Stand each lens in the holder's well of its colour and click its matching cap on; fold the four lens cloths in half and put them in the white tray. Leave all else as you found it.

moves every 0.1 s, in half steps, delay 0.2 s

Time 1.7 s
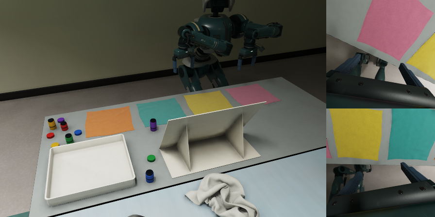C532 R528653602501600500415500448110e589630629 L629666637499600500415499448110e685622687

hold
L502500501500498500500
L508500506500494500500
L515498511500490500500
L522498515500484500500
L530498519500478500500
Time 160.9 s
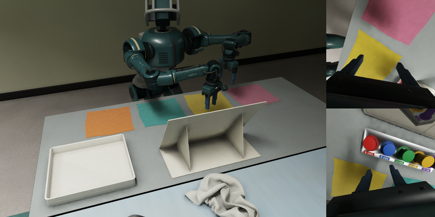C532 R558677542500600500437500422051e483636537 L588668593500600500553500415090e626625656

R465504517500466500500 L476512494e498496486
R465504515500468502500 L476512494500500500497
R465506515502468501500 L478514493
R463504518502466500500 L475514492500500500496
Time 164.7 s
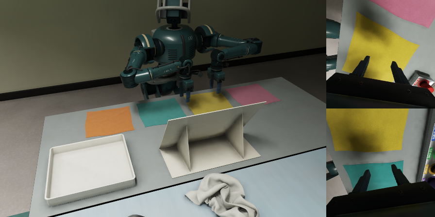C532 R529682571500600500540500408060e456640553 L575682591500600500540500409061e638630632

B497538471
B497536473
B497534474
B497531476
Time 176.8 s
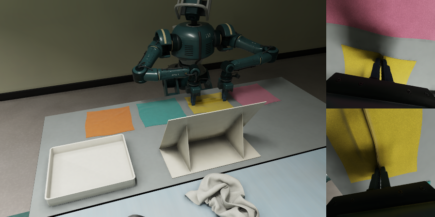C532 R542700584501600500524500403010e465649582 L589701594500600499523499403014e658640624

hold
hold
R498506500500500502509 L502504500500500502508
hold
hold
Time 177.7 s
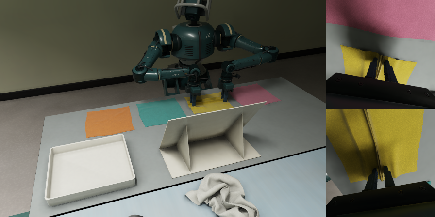C532 R542700584501600500524500403027e465649582 L589701594499600499523500403028e658640624

L500504500500500500500
R500506498500500500509 L500504500500500500508
hold
hold
hold
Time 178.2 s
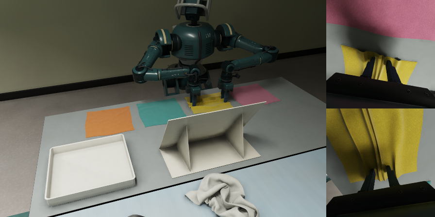C532 R542700584501600499524499403036e465649582 L589701594500600499523499403035e658640624

R498506500500500500509 L500504500500500500509
hold
hold
hold
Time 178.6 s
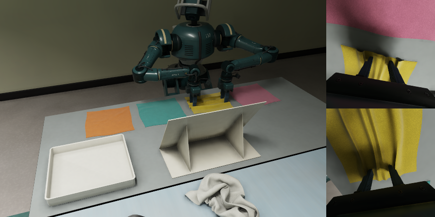C532 R542700584501600499524499403044e465649582 L589701594500600499523499403044e658640624

R498506500500500502509 L500504500500500500509
hold
hold
hold
R499506502502500500509 L500504502502500500509
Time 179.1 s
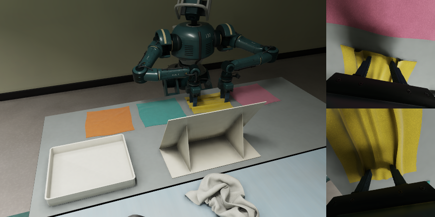C532 R542700583500600499524499403052e465649582 L589701594500600499523499403052e658640624

hold
hold
hold
hold
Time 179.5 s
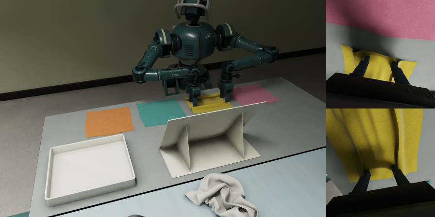C532 R542700584501600500524499403060e465649582 L589701594500600500523500403061e658640624

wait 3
R500502500 L500500500
R500496500 L500496500
R500494500 L500494500
R500492500 L500492500
L500494500
hold
R500500500
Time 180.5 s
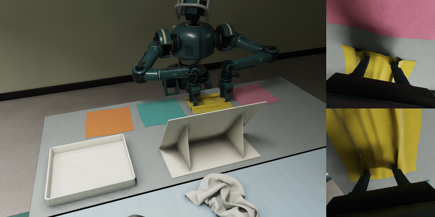C532 R542699584501600500524500403061e465649582 L589700594500600500523500403061e658639624

hold
R500500500500500500472 L500500500500500500472
hold
hold
hold
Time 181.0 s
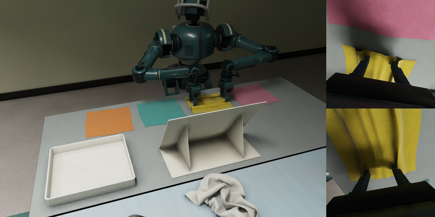C532 R542699584501600500524500403054e465649582 L589699594500600500523500403055e658639624

hold
hold
hold
hold
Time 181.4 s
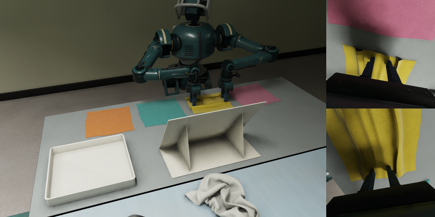C532 R542699584501600500524500403033e465649582 L589699594500600500523500403033e658639624

R500504500 L500504500
R500508500 L500508500
R500510500 L500510500
R500508500 L500510500
R500506500
hold
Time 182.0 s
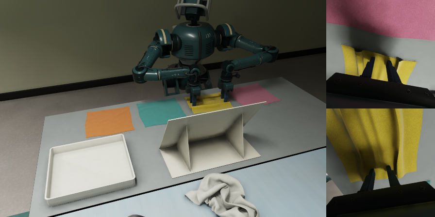C532 R542700584501600500524500403033e465649582 L589701594500600500523500403033e658640624

hold
R500504500500500500496 L500504500500500500495
hold
hold
hold
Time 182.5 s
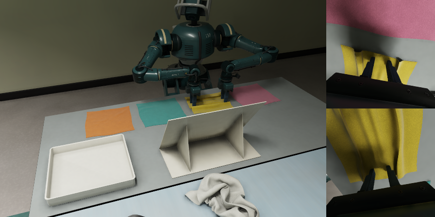C532 R542700584501600499524499403030e465649582 L589701594500600499523499403029e658640624

R500504500500500500494 L500504502500500500495
hold
hold
hold
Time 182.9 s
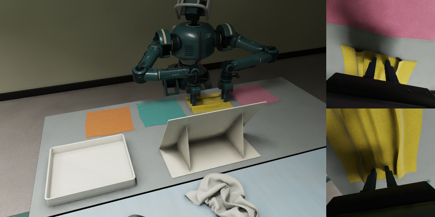C532 R542700584501600499524499403024e465649582 L589701594500600499523499403024e658640624

R500504500500500500495 L500504500500500500495
hold
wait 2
R500504500502500500495 L500504500500500502495
hold
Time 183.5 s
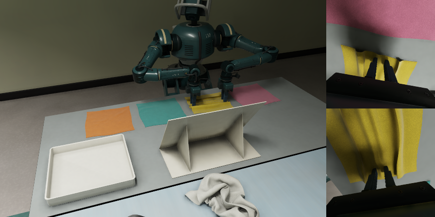C532 R542700584501600499524499403020e465649582 L589701594500600499523499403020e658640624

R498504500500500500497 L502504500500500500497
hold
R498504500500500500497 L500504500500500500497
hold
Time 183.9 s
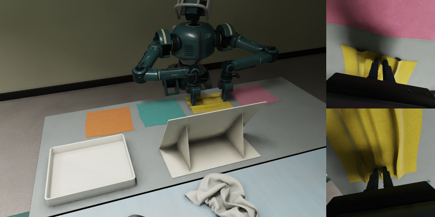C532 R542700584501600499524499403013e465649582 L589701594500600499523499403013e658640624

hold
hold
R500504500500500502497 L500504500500500500497
hold
hold
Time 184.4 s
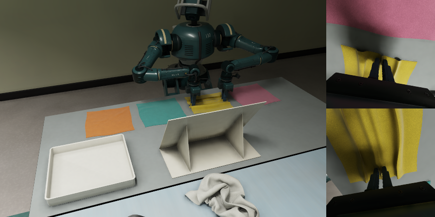C532 R542700584501600499524499403007e465649582 L589701594500600499523499403006e658640624

hold
R500504500500500500495 L500504500502500500495
hold
L502504500500500500500
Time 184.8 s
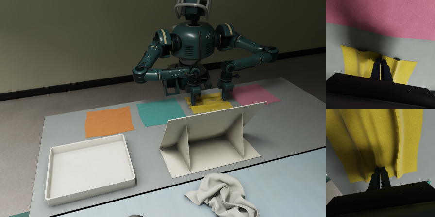C532 R542700584501600499524499403003e465649582 L589701594500600499523499403003e658640624

hold
hold
hold
hold
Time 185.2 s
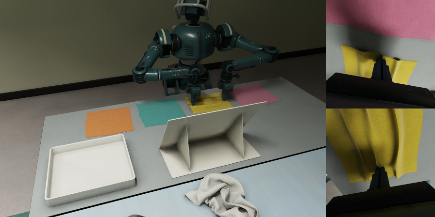C532 R542700584501600499524499403003e465649582 L589701594500600499523499403002e658640624

hold
R498492500 L502490500
R498476500 L502476500
R500462498498500499500 L500462500498500499500
R500454498 L500454500
R498450500498500500500 L500448500498500499500
R500448500498500500500 L500448500498500500500
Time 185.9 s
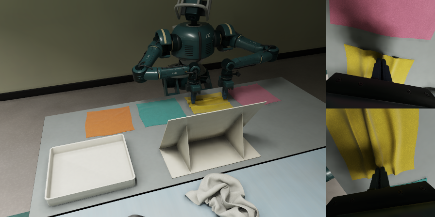C532 R542695584501600498524498403003e465646581 L589695594500600498523498403002e658637624

R500450500496500501500 L500450500498500500500
R500450500e504468493 L500450500498500499500e501468498
R498450500498500499500e501478496 L500450500498500499500e500466498
R500450498498500499500e501470496 L500450500498500499500
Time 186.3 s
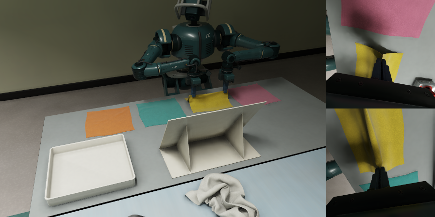C532 R541684584501600496524496403003e466641580 L589684594500600497523497403002e659631624

R499452496498500500500e503456495 L501452498
R502452493496500501500e503448495 L502452493496500499500
R504456491491500498500e501456498 L503456489491500498500
R503458487487500497500 L505458486487500497500
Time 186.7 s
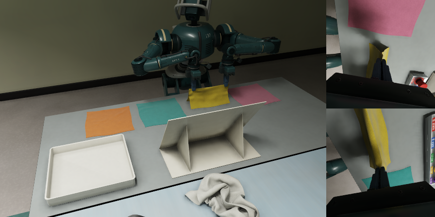C532 R541673583501600495524495403003e466632579 L589674594501600495523495403002e658625624

R504462484484500496500 L504462484484500496500
R506462482483500496500 L506462482483500496500
R505462480483500496500e500466502 L506462482483500496500
R505466480485500498500e499456504 L506464482484500496500
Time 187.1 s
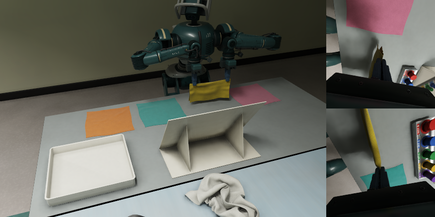C532 R542665581504599485523485404003e467627579 L590665591503599485522485404002e658620624

R504472484489500499500e495466503 L504472484489500497500
R502480491491500498500 L503482489493500498500
R501490496 L503490495496500499500
hold
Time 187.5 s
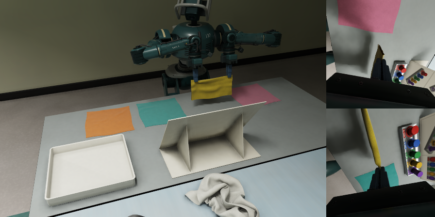C532 R543658577506597476523475406003e466620579 L591658588505597476522475406002e658616625

L500500500
hold
hold
hold
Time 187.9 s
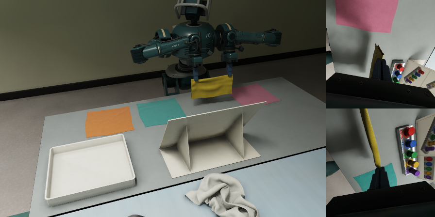C532 R543657577506596474523473406003e466620579 L591657587505596474522474406002e658616625

hold
hold
hold
hold
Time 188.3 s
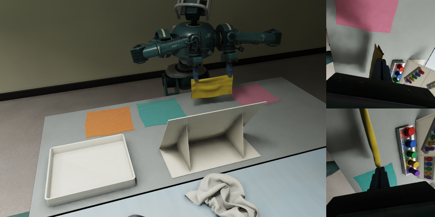C532 R543657577506596474523473406003e466620579 L591657587505596474522474406002e658616625

hold
hold
hold
B500499500
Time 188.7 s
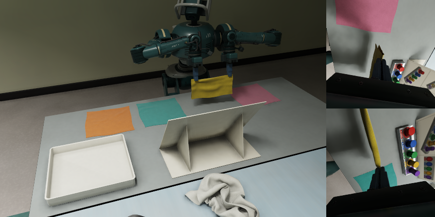C532 R543657577506596474523473406003e466620579 L591657587505596474522474406002e658616625

B500497500
B501495500
B501492500
B502490500
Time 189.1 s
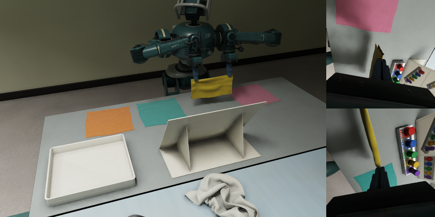C532 R543657577506596474523473406003e465620579 L590657587505596474522474406002e657616625

B502488499
B502486499
B502484500
B502482500
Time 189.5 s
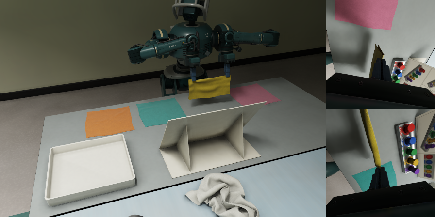C532 R538657575506596474523473406003e460620577 L586657585505596474522474406002e653616623

B503480500
B503478500
B503476500
B503474499
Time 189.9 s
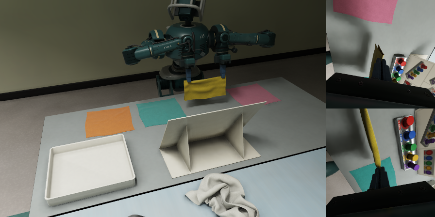C532 R531657572506596474523473406003e453620574 L579657582505596474522474406002e645616620

B504473499
B504471499
B504470500
B504468500
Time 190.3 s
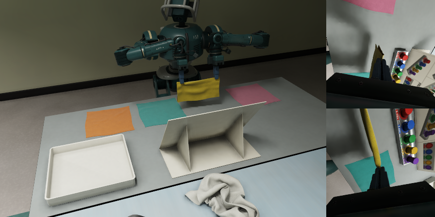C532 R520657568506596474523473406003e442620570 L568657578505596474521474406002e634616615

B505467499
B505465499
B505464499
B505463499
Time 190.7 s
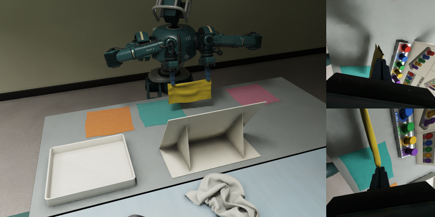C532 R507657563506596474523473406003e428620565 L555657573505596474521474406002e621616610

B505462499
B505462500
B506461500
B506460499
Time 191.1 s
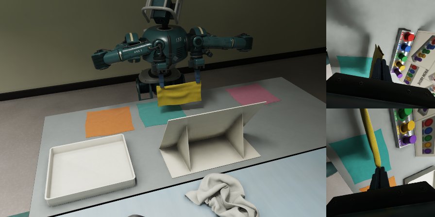C532 R492657557506596474522473406003e413620559 L540657567505596474521474406002e606616604

B506459499
B505459499
B506458499
B506458499
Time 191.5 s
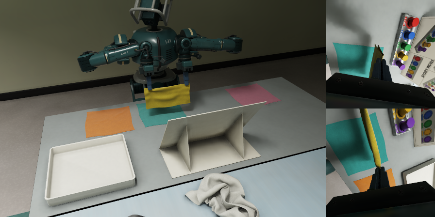C532 R476657551506596474522473406003e397620553 L524657561505596474521474406002e589616597

B506459499
B505458500
B505458500
B506459499
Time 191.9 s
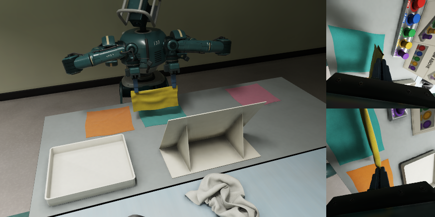C532 R459657545506596474522473406003e380620547 L507657554505596474521474406002e572616591

B506459499
B506460499
R500500500 B505460499
B505460499
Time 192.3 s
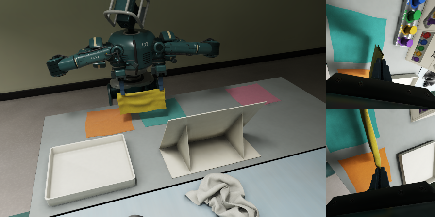C532 R442657538506596474522473406003e363620541 L490657548505597474521474406002e556616584

B505461499
B506462500
B505464500
B505464499
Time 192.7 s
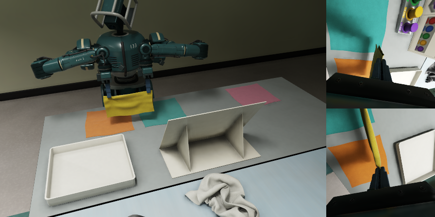C532 R426657532506596474521473406003e347620535 L474657542505596474520474406002e540616578

B505466499
B505467499
B504469500
B504469500
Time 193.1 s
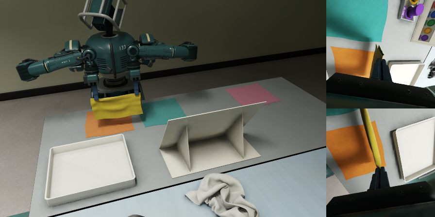C532 R412657527506596474521473406003e334620530 L460657536505596474520474406002e526616572

B504471499
B504473499
B503475499
B503476500
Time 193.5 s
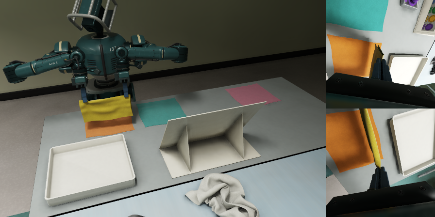C532 R400657522506596474521473406003e322620526 L448657532505596474520474406002e515616568

B503479500
B503481500
B503482500
B502484500
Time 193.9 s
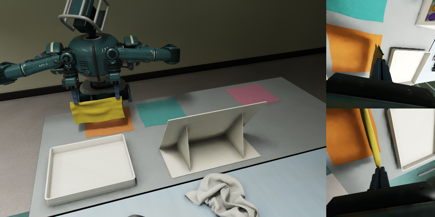C532 R391657519506596474521473406003e313620523 L439657528505596474520474406002e506616565

B502486499
B501488499
B501490500
B501493500
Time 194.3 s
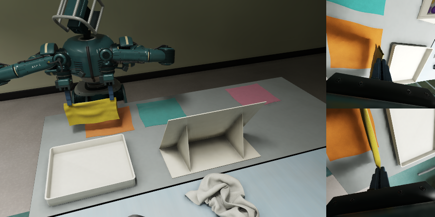C532 R384657517506596474521473406003e307620521 L432657526505596474520474406002e500616562

B501495500
hold
hold
hold
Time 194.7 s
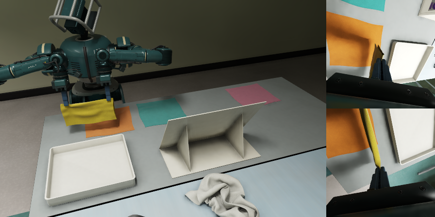C532 R382657516506596474521473406003e305620520 L430657525505596474520474406002e498616561

hold
hold
hold
hold
